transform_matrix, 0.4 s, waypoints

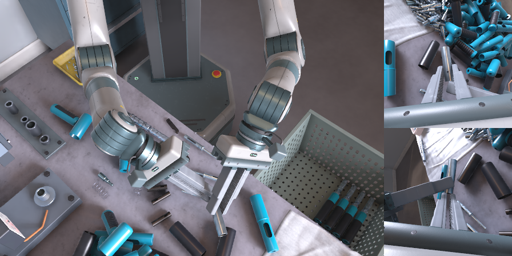R 776 70 111, 28 71 -65, 12 -70 -71, 7. L 809 86 113, 55 -42 -72, 14 -81 57, 21. Camera 1060 23 864, -52 2 -85, 6 100 -1
right matrix: 0.951 0.121 0.283 0.776 -0.122 -0.696 0.707 0.070 0.283 -0.707 -0.648 0.111; gripper: 0.007
left matrix: 0.824 0.140 0.549 0.809 0.415 -0.809 -0.416 0.086 0.386 0.571 -0.725 0.113; gripper: 0.021

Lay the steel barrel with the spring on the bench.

right matrix: 0.951 0.122 0.286 0.769 -0.123 -0.697 0.706 0.067 0.285 -0.707 -0.647 0.111; gripper: 0.009
left matrix: 0.825 0.139 0.548 0.809 0.414 -0.809 -0.417 0.086 0.385 0.571 -0.725 0.113; gripper: 0.013
